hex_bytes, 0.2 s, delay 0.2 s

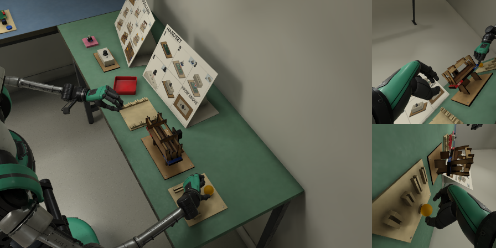R 109 1211 734, 64 68 35, -48 0 88, 32, tips 15 14 124, 15 79 126, 6 44 74, -10 40 66, -21 39 59. L -244 1108 1058, 81 56 -15, -55 83 11, 14, tips 15 -32 124, 24 -61 126, 7 -62 126, -10 -41 66, -21 -39 59. Base. Camera 1266, 3 75 66, 100 -4 0

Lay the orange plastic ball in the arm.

7F980288E800800800AB7800800800800800800800800800800800800800800800800800800800800800D9F800800800800800800800800800800800800800800800800800800
